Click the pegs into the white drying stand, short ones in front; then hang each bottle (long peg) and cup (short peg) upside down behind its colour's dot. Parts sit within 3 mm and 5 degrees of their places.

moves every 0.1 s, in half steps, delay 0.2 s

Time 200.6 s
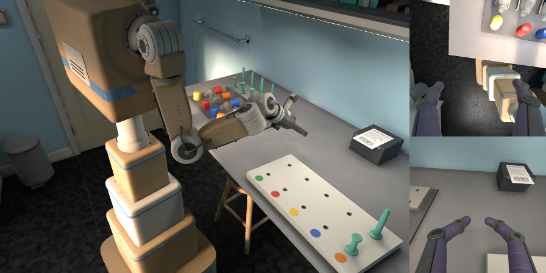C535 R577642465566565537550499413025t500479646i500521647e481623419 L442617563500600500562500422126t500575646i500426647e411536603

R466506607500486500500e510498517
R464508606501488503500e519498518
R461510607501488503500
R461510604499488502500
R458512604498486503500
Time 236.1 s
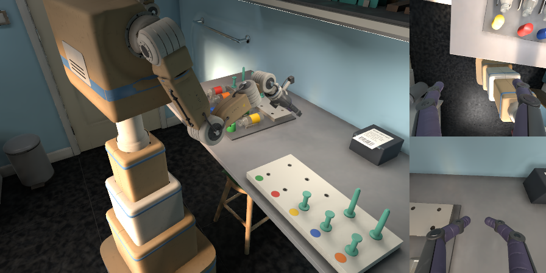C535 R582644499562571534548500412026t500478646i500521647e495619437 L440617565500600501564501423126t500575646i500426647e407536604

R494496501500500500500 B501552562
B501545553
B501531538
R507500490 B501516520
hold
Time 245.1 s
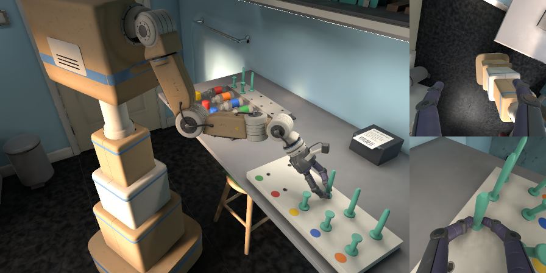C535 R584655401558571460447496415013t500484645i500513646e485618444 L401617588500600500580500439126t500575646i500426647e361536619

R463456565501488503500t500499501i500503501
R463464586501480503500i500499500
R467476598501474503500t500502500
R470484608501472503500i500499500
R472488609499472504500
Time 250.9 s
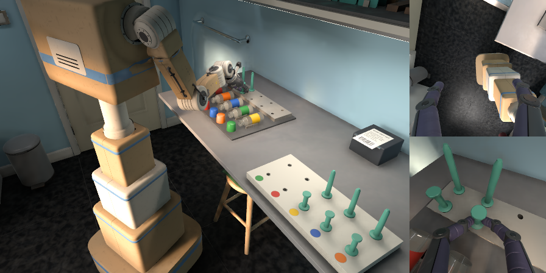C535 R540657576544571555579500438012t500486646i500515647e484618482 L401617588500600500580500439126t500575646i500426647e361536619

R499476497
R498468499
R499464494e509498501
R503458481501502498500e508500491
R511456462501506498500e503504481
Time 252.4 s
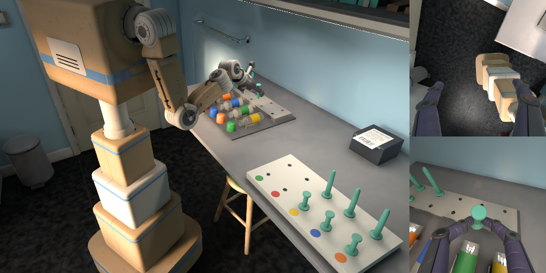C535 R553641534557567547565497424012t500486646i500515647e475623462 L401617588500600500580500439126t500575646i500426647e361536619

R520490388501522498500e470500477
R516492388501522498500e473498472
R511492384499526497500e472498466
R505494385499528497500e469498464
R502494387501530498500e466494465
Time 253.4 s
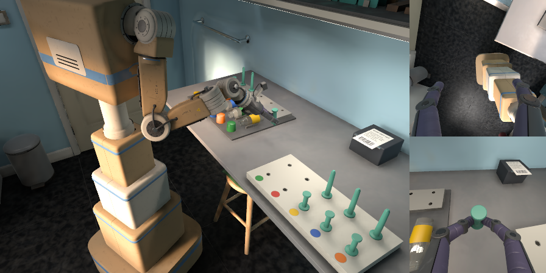C535 R558639478574564520529497404012t500486646i500515647e456622445 L401617588500600500580500439126t500575646i500426647e361536619

R494508385501530503500
R495510386501528503500
R493514389499528504500
R493514389501528506500
R495514390501526506500
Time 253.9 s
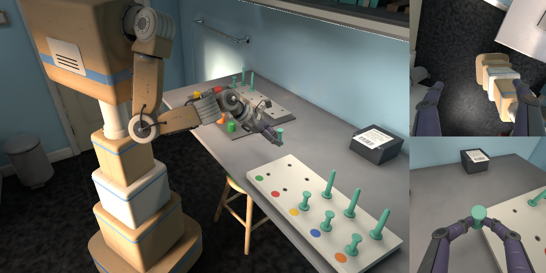C535 R557642448576565501504498400012t500486646i500515647e450618437 L401617588500600500580500439126t500575646i500426647e361536619

R496516388501526506500
R495516390501526506500
R494516399499524504500
R493510421499520504500
R495506446499514504500
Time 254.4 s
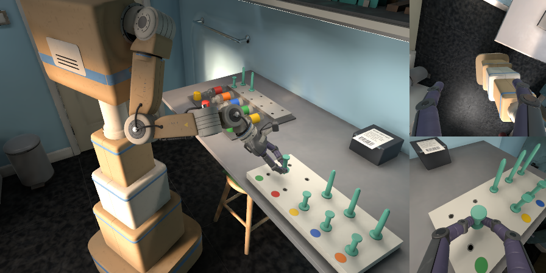C535 R555648417570570484478499402012t500486646i500515647e450615429 L401617588500600500580500439126t500575646i500426647e361536619

R496502473
hold
R497496498
hold
hold
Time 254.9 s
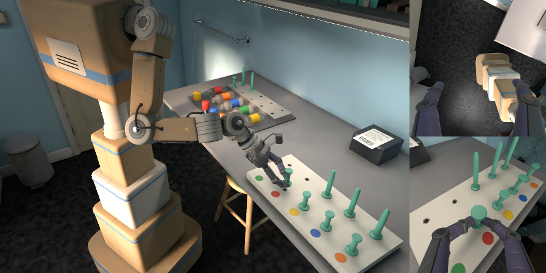C535 R554650407567571478471498404012t500486646i500515647e451614427 L401617588500600500580500439126t500575646i500426647e361537619

hold
hold
R496498502
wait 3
R496510499498500499500
R496524499e487502508
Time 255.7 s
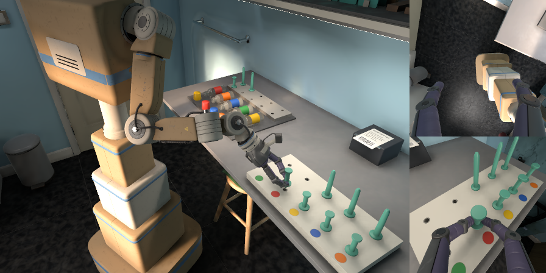C535 R554649407567571478471498404012t500486646i500515647e451614427 L401617588500600500580500439126t500575646i500426647e361536619

R496532499
R497532498
R496534499
R496534499
R494532498
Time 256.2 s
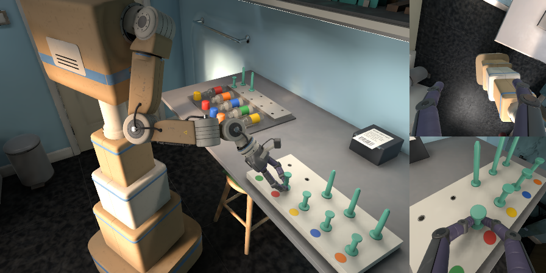C535 R554655408568570478471497404012t500486646i500515647e449614429 L401617588500600500580500439126t500575646i500426647e361536619

hold
hold
R495506497
R497492498
R497488498t500507497i500485493
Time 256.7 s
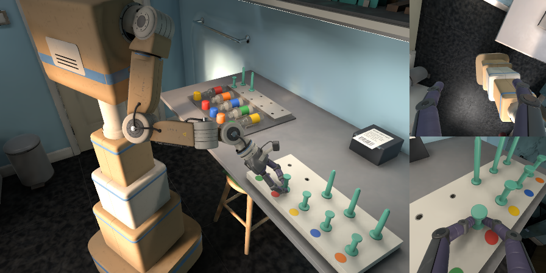C535 R554656408569569477471498404012t500487645i500516647e449615430 L400617588500600500580500439126t500575646i500426647e361536619

R494484498t500498500i500497498
R484472502t500492500i500505499
R473458511t500491501i500508501
R465454537498494499500i500509501
R467458562501486498500t500498501i500504501
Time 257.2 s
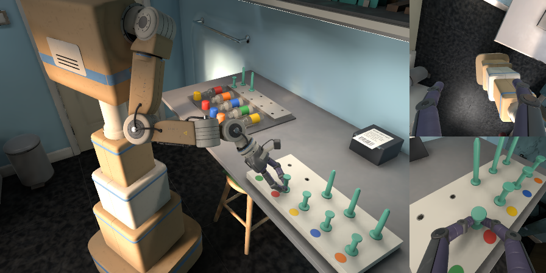C535 R553654408567571478471497404013t500484645i500514645e448614429 L401617588500600500580500439126t500575646i500426647e361536619

R477472591502476497500i500501500
R489490606503470495500t500501500
R497500614503468495500
R501504616503468495500
R500506614502470494500
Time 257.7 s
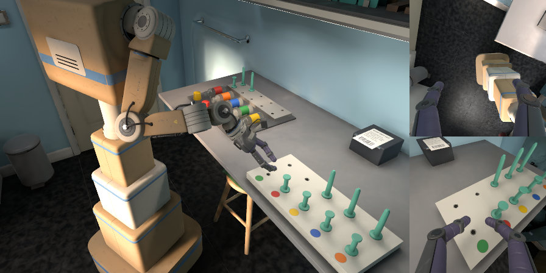C535 R547646425571569488485498401027t500478647i500522647e442614433 L401617588500600500580500439126t500575646i500426647e361536619

R502504615502468494500
R501500612503468495500
R502500615502468497500
R502496615501468498500
R503492616500468500500
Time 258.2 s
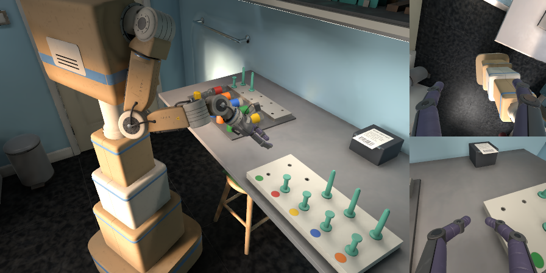C535 R549647456575566509512500401026t500479646i500521647e441619445 L401617588500600500580500439126t500575646i500426647e361536619

R505486614501468503500
R505482614499470504500
R501480612497472505500
R500482614497474505500
R498488613497476505500e551508539
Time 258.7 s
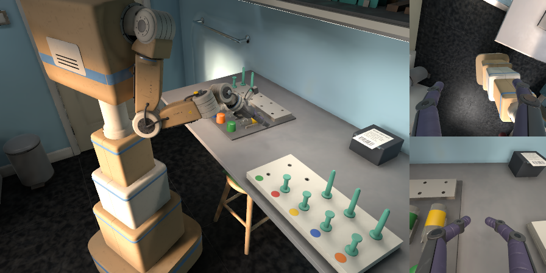C535 R550645486569566529539500408026t500479646i500521647e450622452 L401617588500600500580500439126t500575646i500426647e361536619

R500492618499478504500e547504530
R496498616501480503500e551502510
R495502615501484503500e563498499
R491506613499486502500
R491510613500486500500
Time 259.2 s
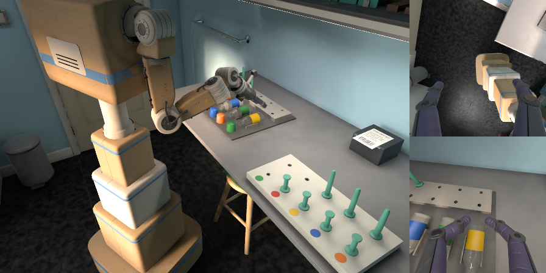C535 R551643517559570540557499418026t500479646i500521647e463624459 L401617588500600500580500439126t500575646i500426647e361536619

R491514613500488500500
R491514613502488501500
R490512614503488499500
R490512614503488499500
R491512610502490501500
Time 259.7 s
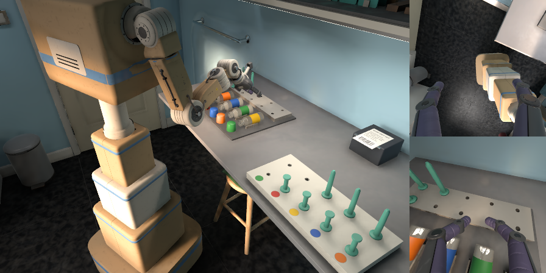C535 R550646547553571546566499425026t500479646i500521647e481621465 L401617588500600500580500439126t500575646i500426647e361536619

R491512603502490501500e524474579
R491508581
R493504556502494501500
R495500528
R496498509
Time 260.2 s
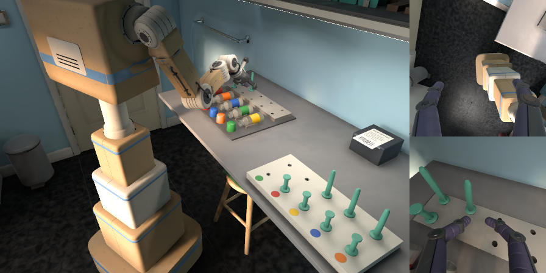C535 R548650574549571550572499430026t500479646i500521647e488616483 L401617588500600500580500439126t500575646i500426647e361536619

hold
hold
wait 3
R501498496
hold
hold
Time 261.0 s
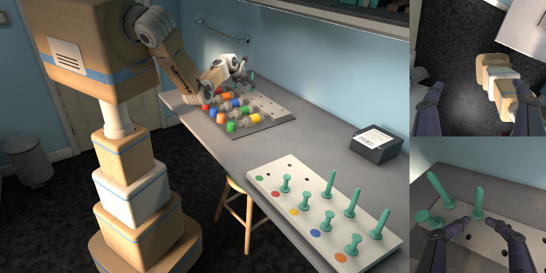C535 R548651578548571551573500432026t500479646i500521647e488615487 L401617588500600500580500439126t500575646i500426647e361536619

hold
R507508507
R515518517
R518524520
R516520518t500506500i500495500
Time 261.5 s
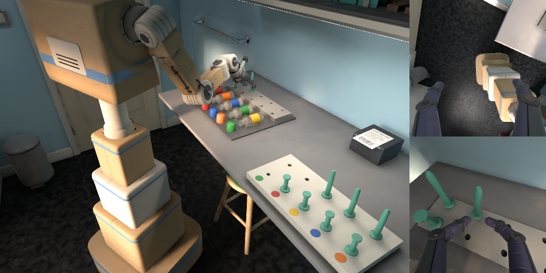C535 R548652578548571551573500432026t500479646i500521647e488614487 L401617588500600500580500439126t500575646i500426647e361536619

R509512511
R502504504t500506500i500495500
Rt500506500i500495500
Rt500506500i500495500
Rt500502499i500498499
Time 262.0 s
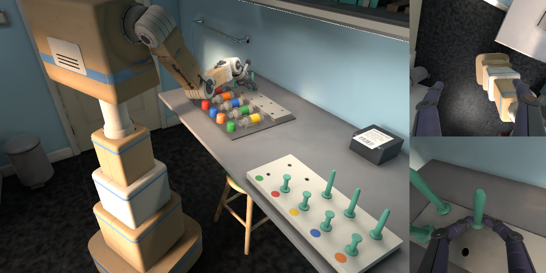C535 R552657582548571551573500432016t500484646i500517647e490612492 L401617588500600500580500439126t500575646i500426647e361536619

Rt500505497i500491496
R499496497t500510495i500483493
R499486497t500513494i500479491
R499474497
R499464497i500480491
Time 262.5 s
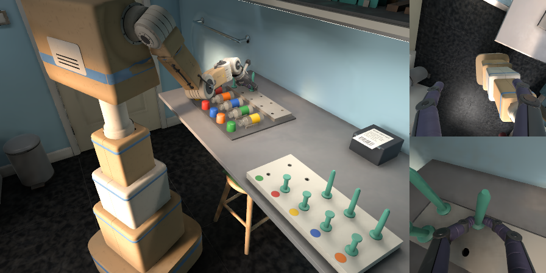C535 R552657582548571551573500432012t500487646i500516647e490612492 L401617588500600500580500439126t500575646i500426647e361536619

R500462493
R505458475501502498500
R513458453502506497500
R519468426502508497500e504518447
R526478404503510495500
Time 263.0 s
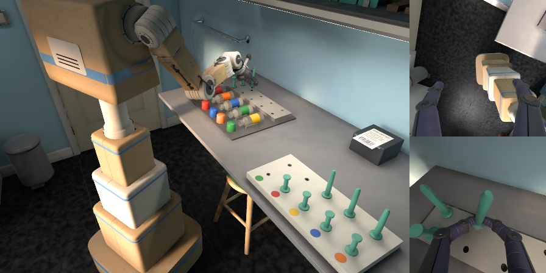C535 R553649580549571551573500431012t500488645i500516647e490612491 L401617588500600500580500439126t500575646i500426647e361536619

R530486392502512494500
R532490389502512494500
R532492386502512494500
R530492385502514494500
R528490384502514497500e477512438
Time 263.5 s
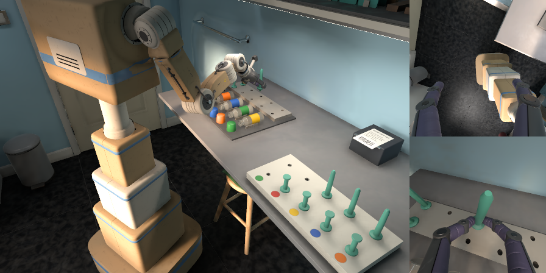C535 R558644560555568549567499426012t500488645i500516647e488618474 L401617588500600500580500439126t500575646i500426647e361536619

R526490387502514497500e476510447
R524492386501516498500
R523492388501518498500
R522490386500520500500
R520490385500520500500e479500471
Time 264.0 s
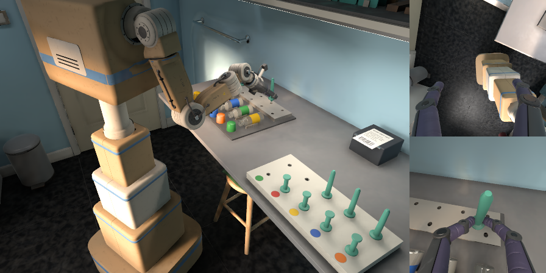C535 R566642527564565542557498418012t500488645i500516647e480622459 L401617588500600500580500439126t500575646i500426647e360536619

R517490386499520502500
R517490383499520502500
R513492381499522502500
R511496384501520503500
R510498386499520504500e506494470
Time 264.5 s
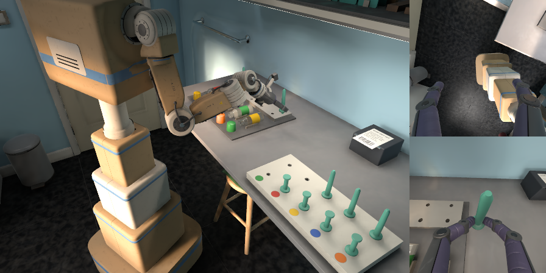C535 R571640497570565531542498409012t500488645i500516647e473622453 L401617588500600500580500439126t500575646i500426647e361536619

R510502381499520504500
R509506380498518503500
R505508382498516503500
R502510383499516504500
R502514383499516504500
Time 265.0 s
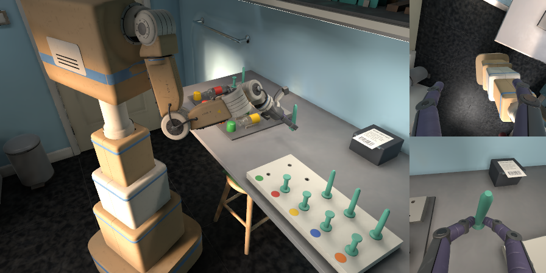C535 R574641467572567518525499403012t500488645i500516647e473621445 L401617588500600500580500439126t500575646i500426647e361536619

R500516382499514504500
R500518386498514503500
R499518388498514503500
R499516398499512502500
R497510418499510502500
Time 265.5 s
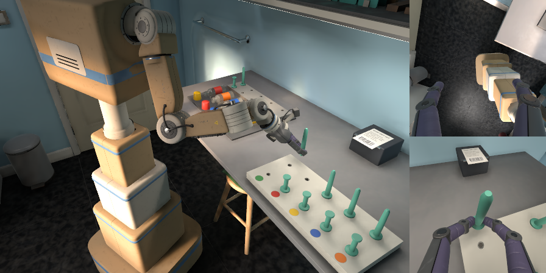C535 R574646436571570509513500401012t500488645i500516647e472617434 L401617588500600500580500439126t500575646i500426647e361536619

R497506444499508502500
R499502470
R498498489
hold
hold
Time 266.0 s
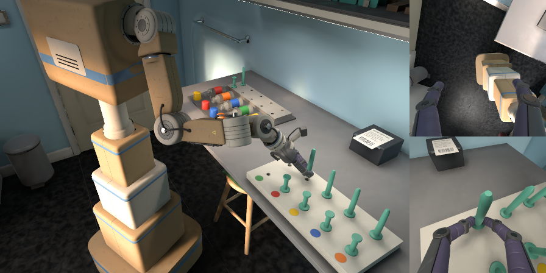C535 R574649418570571503505499400012t500488645i500516647e472614427 L401617588500600500580500439126t500575646i500426647e360536619

hold
hold
hold
R496496502
hold
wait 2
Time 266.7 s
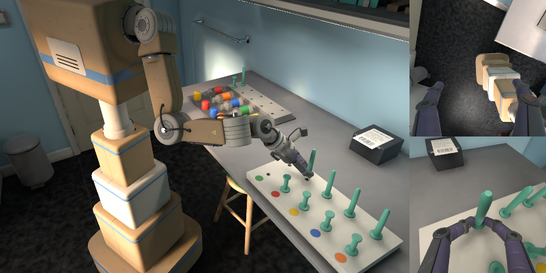C535 R574649418570571503505499400012t500488645i500516647e472614428 L401617588500600500580500439126t500575646i500426647e361536619

R498504499496500499500
R497512501490500500500
R496520502
R494522501
R496524499498500499500
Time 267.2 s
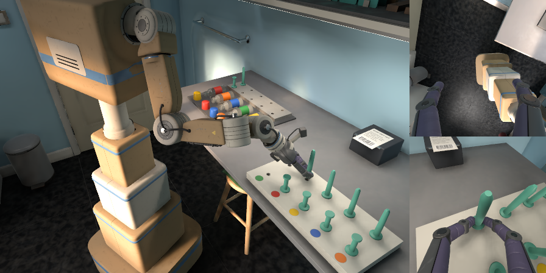C535 R574651418570571500505495400012t500488645i500516647e471614428 L401617588500600500580500439126t500575646i500426647e361536619

R496526499
R494532498
R494534498
R493532496
hold
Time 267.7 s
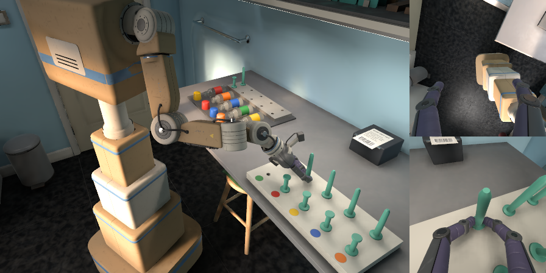C535 R574656419571570499505494400012t500489645i500517647e470616430 L400617588500600500580500439126t500575646i500426647e361536619

hold
R496506495
R498492496
R498488496t500505498i500485494
R495486497t500496500i500496497
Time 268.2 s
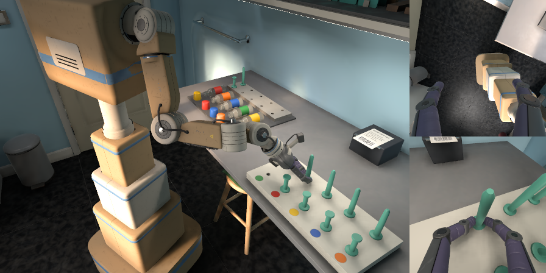C535 R574656419571570500505494400012t500489645i500517647e470616430 L401617588500600500580500439126t500575646i500426647e361536619

R485474497t500490501i500504499
R472460503t500490501i500508501
R463456530500496500500i500508501
R461460558502488501500t500499500i500502501e484502499
R466472586502482501500e488506507
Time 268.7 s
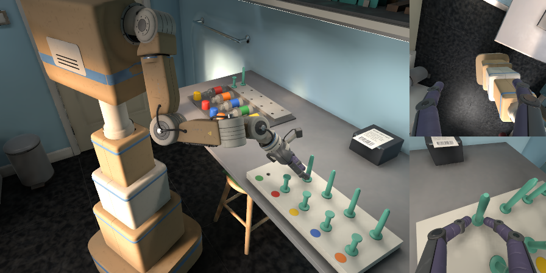C535 R570651419570571499505494400025t500479646i500520646e468615429 L401617588500600500580500439126t500575646i500426647e360536619

R472484602502480501500e493510517
R478492611502478501500e498512528
R481494613502478501500
R481496610502478501500
R478496611503478499500
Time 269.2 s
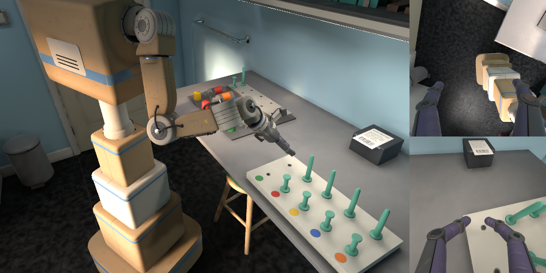C535 R564646443569572511521494402025t500479646i500521647e465618433 L401617588500600500580500439126t500575646i500426647e361536619

R479496609503478499500
R479496606502478501500
R477494608503478502500
R476494610504478501500
R476494607503478499500
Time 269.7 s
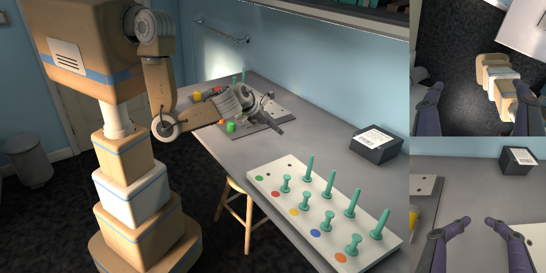C535 R560645469566572523537495407025t500479646i500521647e466621443 L401617588500600500580500439126t500575646i500426647e361536619

R474492606503478499500
R473492607503480499500
R472492609503480499500
R469494610503480499500
R469496607503480499500
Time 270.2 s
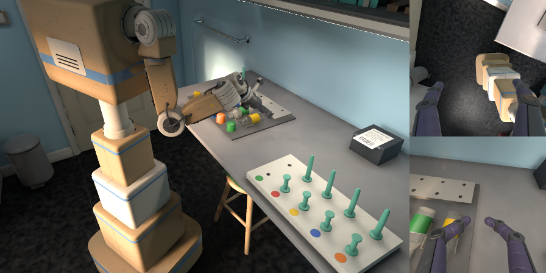C535 R554644501560571537555497417025t500479646i500521647e467623454 L401617588500600500580500439126t500575646i500426647e361536619

R469498607503482499500e504500512
R466500607502482501500e521498495
R465502605502484501500e538496490
R466504603503486499500e548494497
R464508603503486499500e554494510
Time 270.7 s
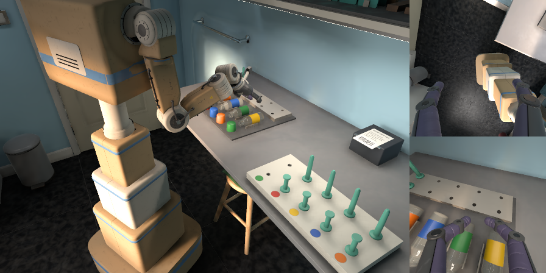C535 R547644527553571547567498426025t500479646i500521647e467624461 L401617588500600500580500439126t500575646i500426647e361536619

R464508603501486498500
R462508605500486500500
R462508605502488501500
R461508604502488501500
R462510602502488501500
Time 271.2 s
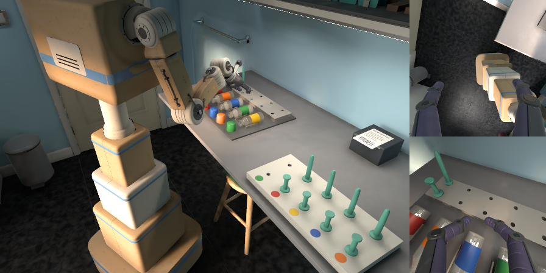C535 R538647557546571553577499436025t500479646i500521647e480622465 L401617588500600500580500439126t500575646i500426647e361536619

R463508601502488501500
R465508595502488501500e508478573
R471504575502490501500
R479502549502494501500
R489500524502496501500
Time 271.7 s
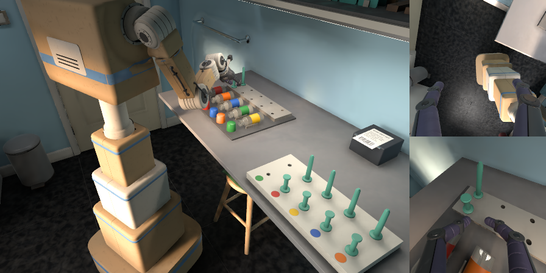C535 R530650581541571558582499443025t500479646i500521647e484617483 L401617588500600500580500439126t500575646i500426647e361536618

hold
hold
hold
hold
hold
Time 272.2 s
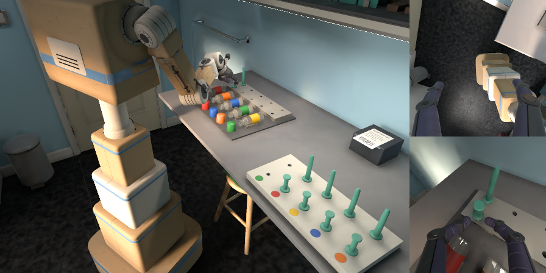C535 R527651588538571559584500446025t500479646i500521647e484616489 L401617588500600500580500439126t500575646i500426647e361536618

R502498494
hold
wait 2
R504508508
R512520518
R515524525
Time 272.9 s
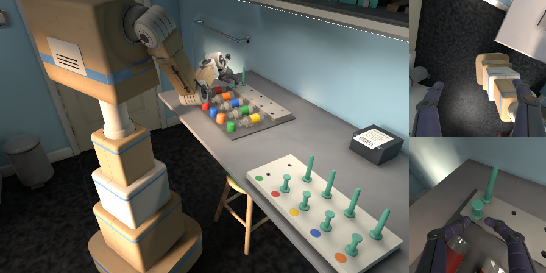C535 R528651588538571559584500445025t500479646i500521647e484616488 L401617588500600500580500439126t500575646i500426647e361536619

R511522522t500505500i500494500
R507512514
Rt500505500i500494500
R499498497t500505500i500494499
Rt500505500i500494500
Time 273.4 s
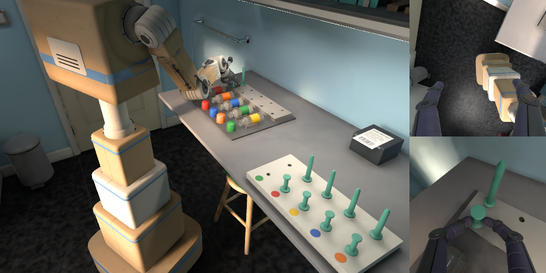C535 R531656593538571559584500445018t500482646i500517647e485613494 L401617588500600500580500439126t500575646i500426647e361536619

Rt500501500i500498499
Rt500505498i500490496
R501498498t500509495i500483492
R499488497t500513494i500479490
R499476497
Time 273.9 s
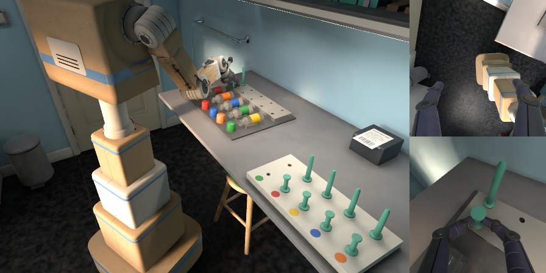C535 R531656593538571559584500445012t500485646i500514647e485613494 L401617588500600500580500439126t500575646i500426647e361536619

R499466497
R502462494
R509460477501504498500
R518462456502506497500
R527470431501508496500t500511495i500481491e513516449
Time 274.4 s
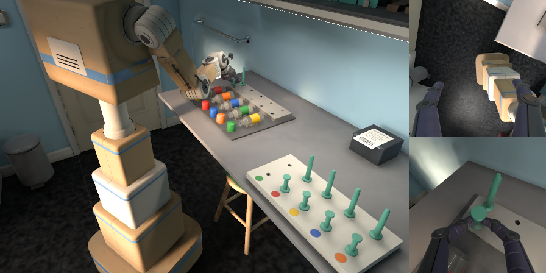C535 R531652593538571559584500446012t500486646i500514647e486613494 L401617588500600500580500439126t500575646i500426647e361536619

R535480413502512494500t500512494i500480490
R541488400502514494500
R543490394502514494500t500512495
R543490394502514494500
R541490393502514494500e498508421
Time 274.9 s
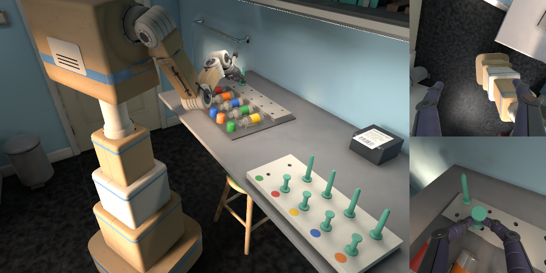C535 R538645575546568557579498439012t500486645i500514647e487618479 L401617588500600500580500439126t500575646i500426647e360536619

R538490390502516494500
R534490393503518495500
R529490389502520497500
R527488385499520497500
R522488389499520497500e479496435
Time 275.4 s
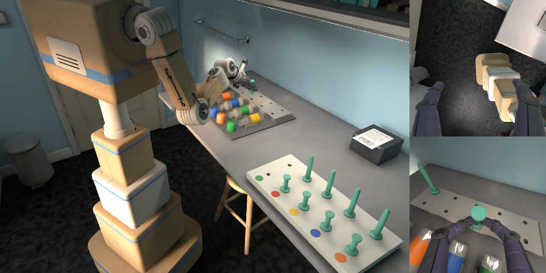C535 R548643550555565552571495430012t500485646i500514647e484620459 L401617588500600500580500439126t500575646i500426647e361536619

R519488390501522498500e475494437
R515486389502522501500e469492443
R512484387501524503500e463492451
R508484382499526502500t500511496i500483492
R505486385499526502500t500512495i500481491
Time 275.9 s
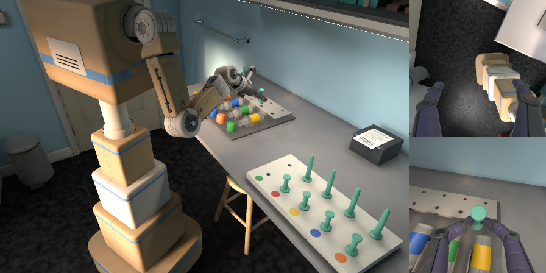C535 R554640519565564541556496417012t500485646i500514647e476619442 L401617588500600500580500439126t500575646i500426647e361536619

R503490386499526504500i500480491
R501492385499526504500
R497498384499526504500
R493502386501528503500e464472449
R490506390501528503500t500511496i500483492e456474458
